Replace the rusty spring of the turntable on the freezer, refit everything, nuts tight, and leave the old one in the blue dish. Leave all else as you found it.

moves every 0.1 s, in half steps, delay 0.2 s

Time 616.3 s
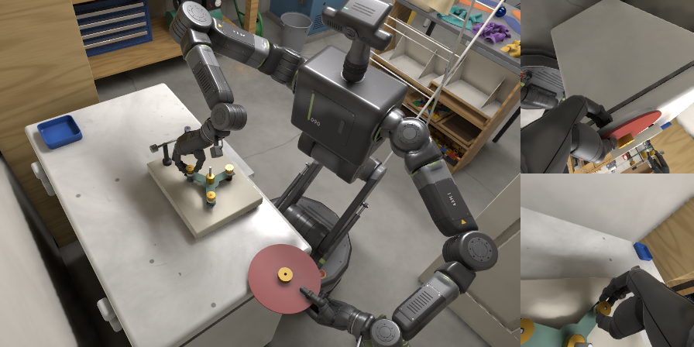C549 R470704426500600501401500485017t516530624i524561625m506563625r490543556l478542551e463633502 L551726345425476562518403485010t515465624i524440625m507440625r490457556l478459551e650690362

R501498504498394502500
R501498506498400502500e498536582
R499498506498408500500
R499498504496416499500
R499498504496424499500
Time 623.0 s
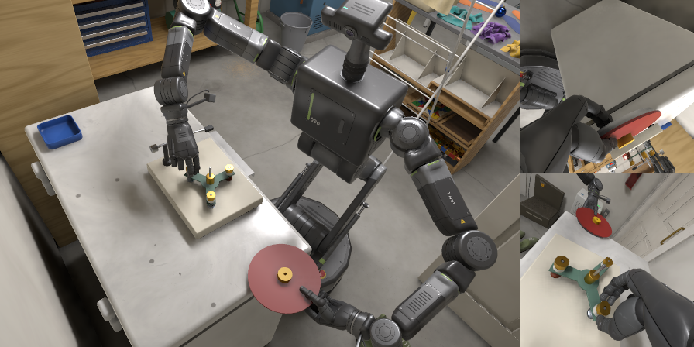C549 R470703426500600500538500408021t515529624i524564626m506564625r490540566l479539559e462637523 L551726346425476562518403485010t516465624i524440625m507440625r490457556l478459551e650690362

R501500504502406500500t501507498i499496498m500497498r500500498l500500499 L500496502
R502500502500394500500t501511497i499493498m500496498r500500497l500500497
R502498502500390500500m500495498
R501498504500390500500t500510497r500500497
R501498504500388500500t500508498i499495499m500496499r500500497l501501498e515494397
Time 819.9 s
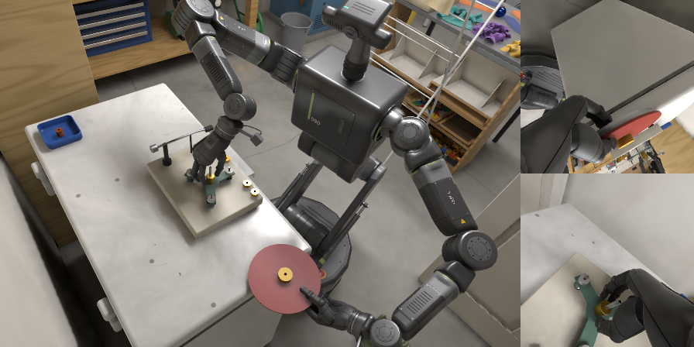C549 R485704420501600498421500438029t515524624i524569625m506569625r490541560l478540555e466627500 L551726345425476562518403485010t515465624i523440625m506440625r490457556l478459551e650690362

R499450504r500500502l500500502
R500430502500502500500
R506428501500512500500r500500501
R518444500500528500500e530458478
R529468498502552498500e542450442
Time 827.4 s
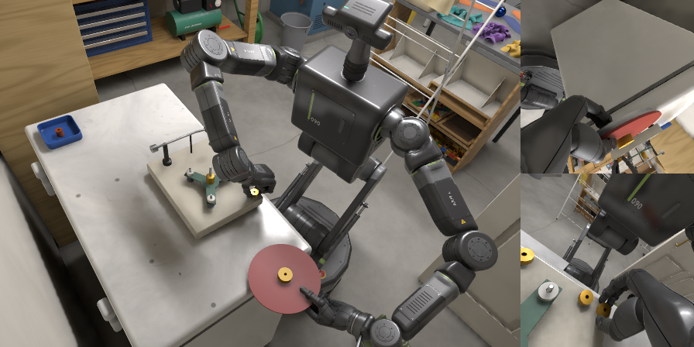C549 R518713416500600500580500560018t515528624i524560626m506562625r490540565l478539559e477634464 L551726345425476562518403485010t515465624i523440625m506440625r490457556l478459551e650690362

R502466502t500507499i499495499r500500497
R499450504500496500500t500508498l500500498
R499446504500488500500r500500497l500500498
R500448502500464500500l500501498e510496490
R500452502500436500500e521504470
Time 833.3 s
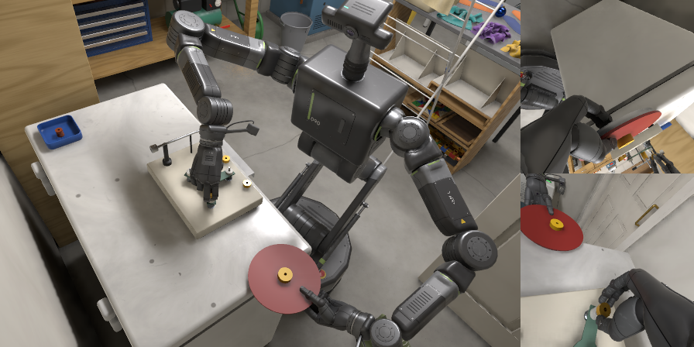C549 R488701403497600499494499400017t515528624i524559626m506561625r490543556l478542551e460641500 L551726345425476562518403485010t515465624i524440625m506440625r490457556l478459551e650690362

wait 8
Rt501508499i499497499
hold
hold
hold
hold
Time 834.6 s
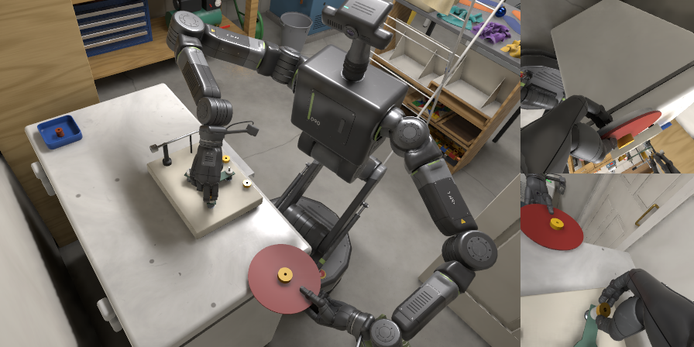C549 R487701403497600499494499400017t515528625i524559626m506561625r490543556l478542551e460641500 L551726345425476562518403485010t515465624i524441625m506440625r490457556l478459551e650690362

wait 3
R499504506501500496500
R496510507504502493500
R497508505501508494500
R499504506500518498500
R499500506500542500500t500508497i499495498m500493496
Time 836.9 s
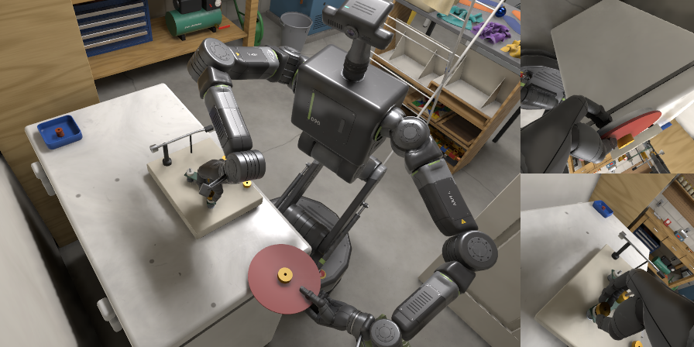C549 R487703403500600500446500584017t515529624i524560625m507562625r490543556l478542551e484637454 L551726345425476562518403485010t515465624i523440625m506440625r490457556l478459551e650690362

R502498502500608500500e495528495
R502498502500608500500
R502498502500610502500t500508498i498496499m499493497
R502498502498608502500t501510498i498495499m499492497
R500498502498610500500t500508498m499493497
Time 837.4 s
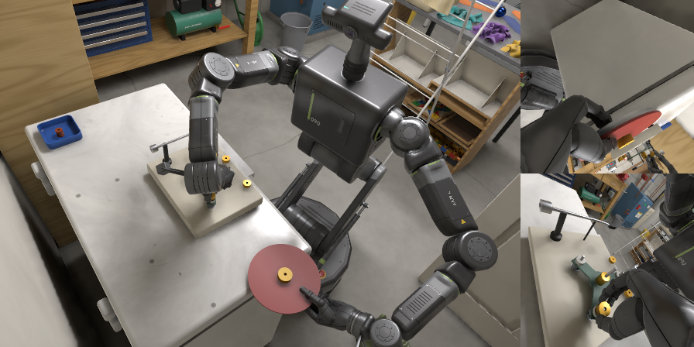C549 R487703403500600501531499595017t515529624i524560625m507562625r490543556l478542551e482643453 L551726345425476562518403485010t515465624i523440625m506440625r490457556l478459551e650690362

R500498502498610500500t500507498
R500498502500610500500t500508497
R500498502500610500500t500510497i499494498
R500498502500610502500m500493497
R499498504498608502500e473462592
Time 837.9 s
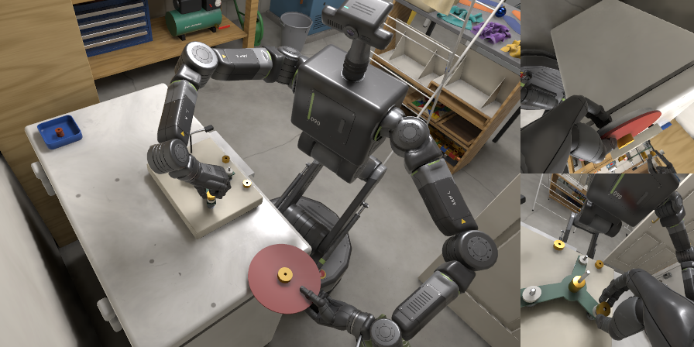C549 R487703403500600501596500527017t516529624i524560626m506561625r490543556l478542551e471643468 L551726346425476562518403485010t515465624i523440625m506440625r490457556l478459551e650690362

R497498503498608502500
R497498503498610502500
R499498504500612502500
R499498504500602502500
R499498506498566502500 Li495531483
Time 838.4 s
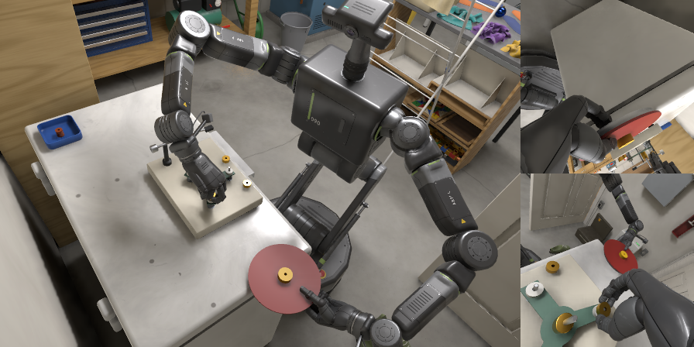C549 R487703403500600501576501434016t515529624i524559626m506561625r490543556l478542551e465633490 L551726345425476562518403485010t515465624i523440625m506440625r490457556l478459551e650690362

R499496506498526502500
hold
hold
hold
hold
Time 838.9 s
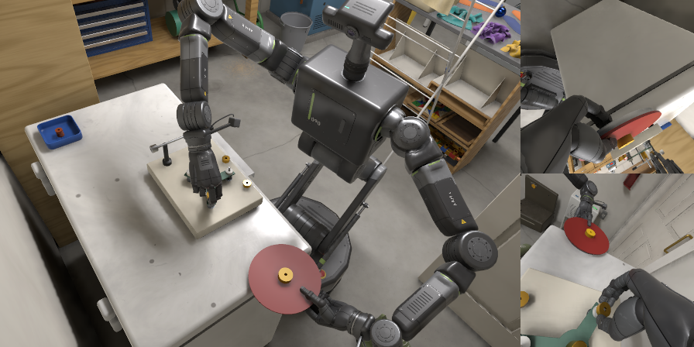C549 R487703403500600500535500406017t515529624i524559625m507562625r490543556l478542551e472619494 L551726345425476562518403485010t515465624i523440625m506440625r490457556l478459551e650690362

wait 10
R499498506502490500500t501508498i499496498m499494497
R499500506502478500500t500503499i500498499m500498499
R499500506500456500500t500499500i500501500m501500500
R499500506500434500500m501501500
R499500504500410500500t499498500i500502500m500502500
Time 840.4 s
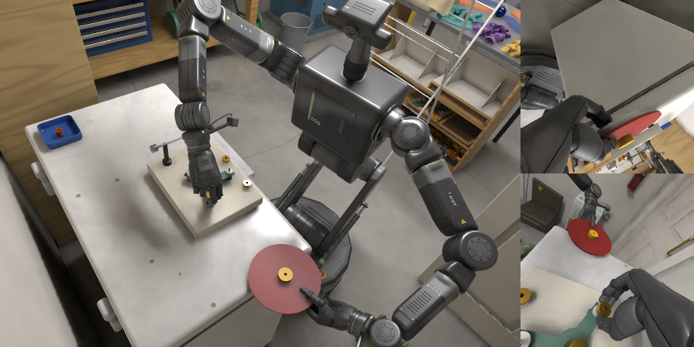C549 R487703403500600501544501410018t515529624i524560625m506562625r490543556l478542551e468624494 L551726345425476562518403485010t515465624i523440625m506440625r490457556l478459551e650690362

R499498504500396500500t500497500i500502500m500502500
R502498502500390500500t500496500i500502500m500503500e505554417
R502498502500388498500t500499500m500502500
R501498504500390498500t500501500
R501498504500390498500i499504499m500501500r500500503l500500502
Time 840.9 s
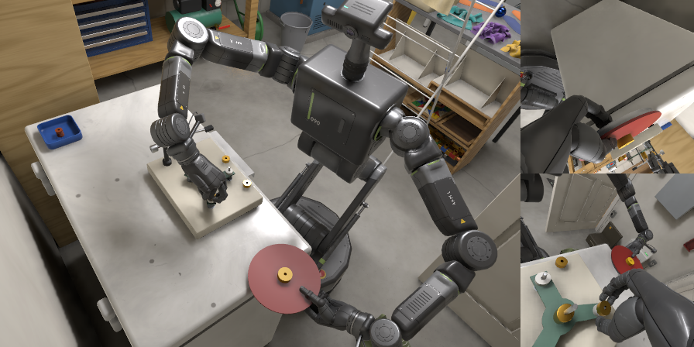C549 R487703403499600501594501465024t515525624i524564626m507566625r490543556l478542551e464639484 L551726345425476562518403485010t515465624i523440625m506440625r490457556l478459551e650690362

R501498504500390500500r500498506l500499503
R501498504500388500500i500502500r500496505l501497504 Lt506455472
R501498504500388502500r500498505l501498505e556500427
R499498504500390502500r500501503l500500503
R499496504500388502500r500501503l500500503e546478459
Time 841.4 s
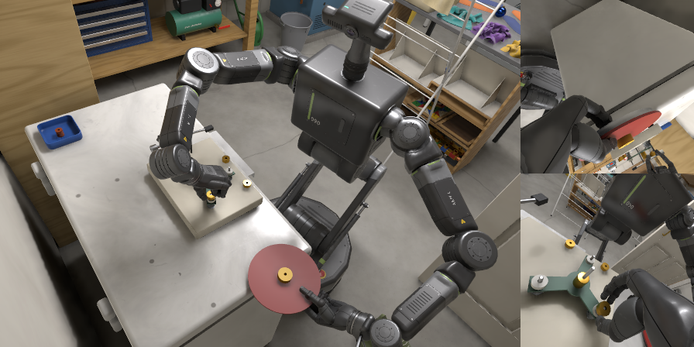C549 R487703403501600500581499559026t515526624i523568625m507567625r490541561l478540554e474646461 L551726345425476562518403485010t515465624i523440625m506440625r490457556l478459551e650690362

R499496504500388502500r500500502
R499498504500388502500
R499498504500390502500r500499501l501500501e514466501
R499498504500390500500
R501496504500390500500
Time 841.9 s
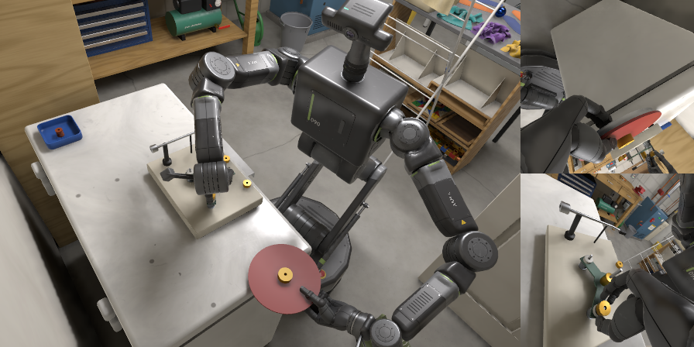C549 R487703403500600500495500600026t515526624i524567626m507567625r490541565l478539558e483641452 L551726345425476562518403485010t515465624i523440625m506440625r490457556l478459551e650690362

R501498504500390500500
R499496504500390500500
R499498504500392500500
R500498502500390500500e468476560
R502498502500392500500
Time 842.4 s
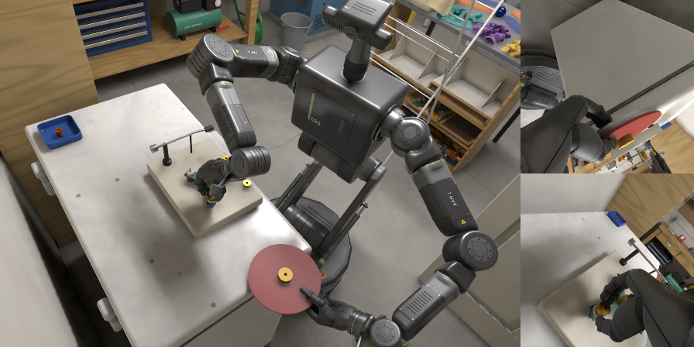C549 R487703403500600500414500550026t515526624i524567626m507567625r490540566l479539559e481633460 L551726345425476562518403485010t515465624i523440625m506440625r490457556l478459551e650690362

R501498504500390498500
R501498504500390498500
R499496504498390498500e452518592
R499498504498390500500
R499498504498392500500
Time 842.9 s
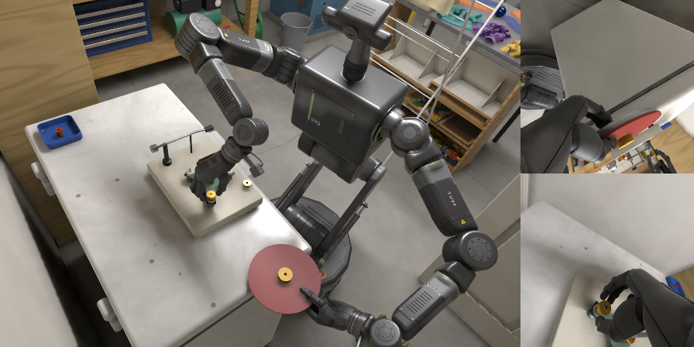C549 R487704403500600501410501455026t515526624i524567626m507567625r490540566l479539559e470630479 L551726345425476562518403485010t515465624i523440625m506440625r490457556l478459551e650690362

R499500504500402500500e477522566
R498496502498414498500
R498496500498430498500e489516530
R498496502498460498500
hold
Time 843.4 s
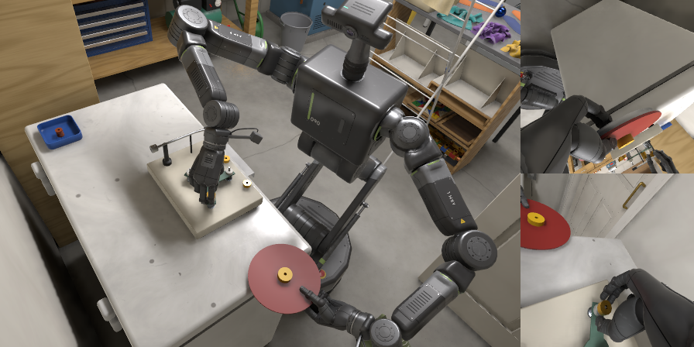C549 R487703403500600501486501401026t515526624i524567626m507567625r490540566l479539559e461637499 L551726346425476562518403485010t515465624i523440625m506440625r490457556l478459551e650690362

hold
hold
hold
R499500504500508500500i500498500m499499500
R501500504500518500500t500504500i500494500m499495500
R502498502500542502500
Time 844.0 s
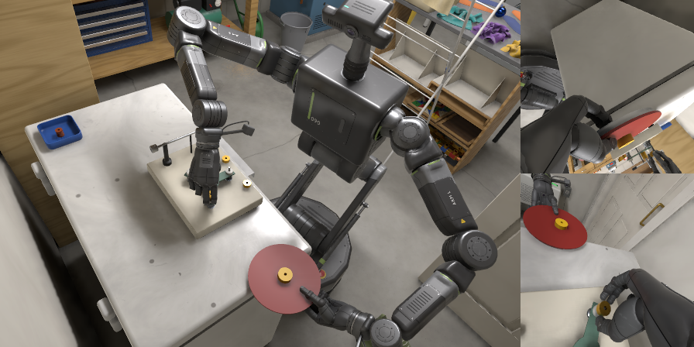C549 R487703403500600500498500400026t515526624i524567626m507567625r490540566l479539559e461637500 L551726345425476562518403485010t515465624i523440625m506440625r490457556l478459551e650690362

R502498502500566502500i500494499m500495500
R499498504500586500500t500503501i500499500m501500500
R499498504500600500500t500502500i499498500m500498499e533464429
R499498504500606502500t501506498i499496499m500495498r500500498l500500498
R500498502500610502500r500500497
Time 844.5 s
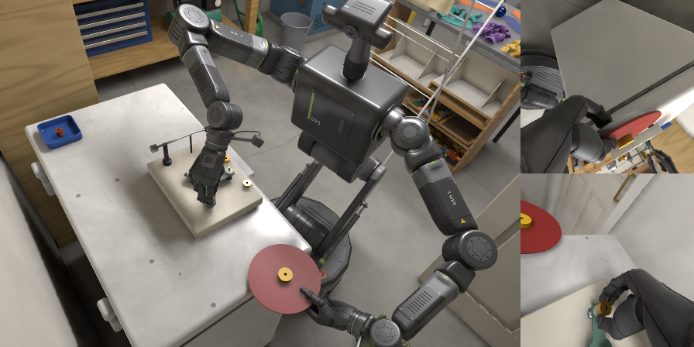C549 R487703403501600501448501415019t515530625i525562626m507565626r490540566l479539559e466631490 L551726345425476562518403485010t515465624i523440625m506440625r490457556l478459551e650690362

R499498504500612500500i499495498l501500497e553482403
R499496504500612500500t501506498r500500497
R499496504502612502500t501507498r500500497l501501498
R501496504502610502500l500500498
R501496504500610500500r500500497l500500498
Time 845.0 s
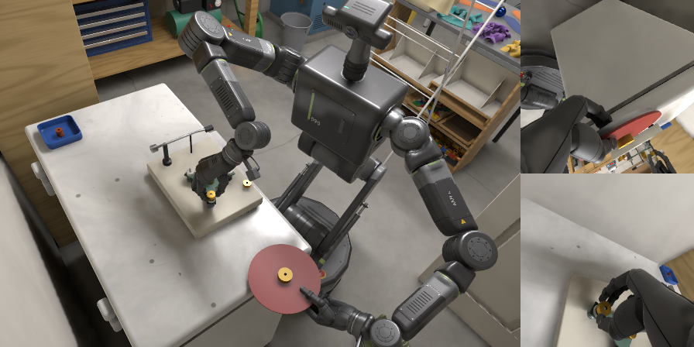C549 R487704403500600500400500497017t515530624i524561625m506563625r490540562l479539556e478628467 L551726345425476562518403485010t515465624i523440625m506440625r490457556l478459551e650690362

R501496504500608500500t501508498l500500498
R501496504500610500500t501509498i498495498m500496498r500501497l500501498e527530453
R501496504500612502500l500501498
R501496504500610502500i499494499
R501496504500610500500r500501499l500501499
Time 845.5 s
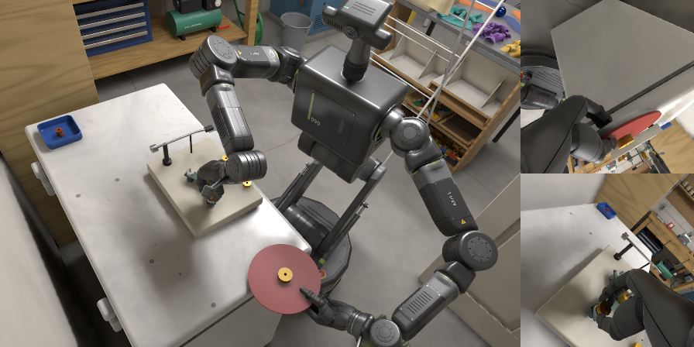C549 R487704403500600501435500576017t515530624i524562625m506563625r490540559l479540553e484633456 L551726345425476562518403485010t515465624i523440625m506440625r490457556l478459551e650690362

R501496504500610500500l500501499
R501496504500608500500
R501496504500610500500t501508498i498495498r499501499e477514519
R501496504498610502500t501506498i499496498m500498499
R501496504500610502500
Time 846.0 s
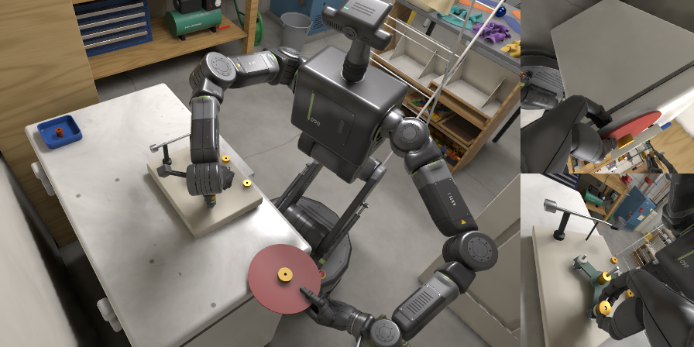C549 R487704403500600501537499593017t515530624i525561626m506563625r490542557l478541551e482642454 L551726345425476562518403485010t515465624i523440625m506440625r490457556l478459551e650690362

R501496504500610500500i499496499r500501500 Li494530483
R501496504500610500500
R501496504498610500500e456474586 Li494530483
R501496504498610500500
R501496504500610500500t501509498m500497499
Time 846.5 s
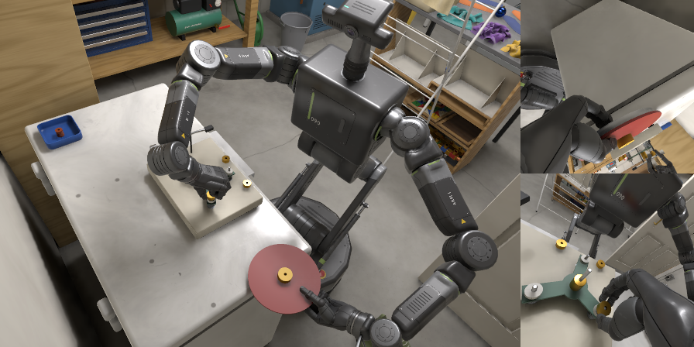C549 R487704403499600501596500529017t515530624i524561625m506563625r490543556l478542551e472641467 L551726345425476562518403485010t515465624i524441625m506440625r490457556l478459551e650690362

R499496504500608502500t502510498i499495498e480466588
R499496504500606502500e486472581
R500496502498608502500m499496499r500500499
R502496502498606502500
R502496502498574502500
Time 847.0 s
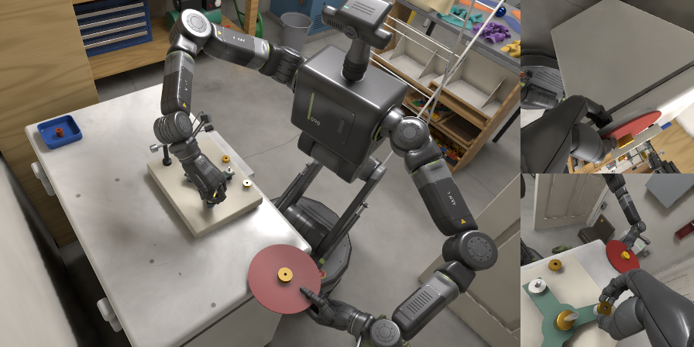C549 R487704403500600502578501437017t515530624i524561625m507563625r490543556l478542551e465632489 L551726345425476562518403485010t515465624i524441625m506440625r490457556l478459551e650690362

R500496502
R500496502500506500500
hold
hold
Lt507454472
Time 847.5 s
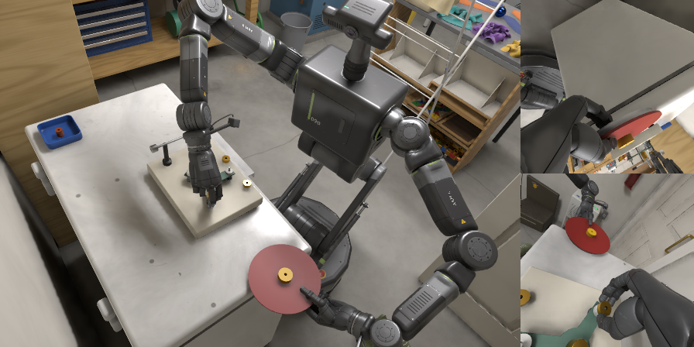C549 R487704403500600501535500406016t515530624i524561625m505563625r490543556l478542551e472619494 L551726345425476562518403485010t515465624i524441625m506440625r490457556l478459551e650690362

hold
hold
R500494502
hold
hold
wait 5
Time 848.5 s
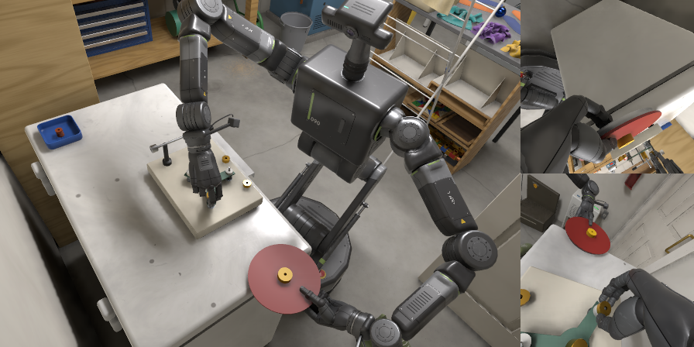C549 R487704403500600501536501407017t515530624i524561625m505562625r490543556l478542551e472619493 L551726345425476562518403485010t515465624i524441625m506440625r490457556l478459551e650690362

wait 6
R501496504500492500500t501508498i499496499m500497499
R502496502500482500500t500503500i500499500m500499500
R502496502500458500500t500499500i500501500m500501500
R501496504500434500500t500499500i500501500m500502500
R499498504500412498500t500499500i500503500m500502500
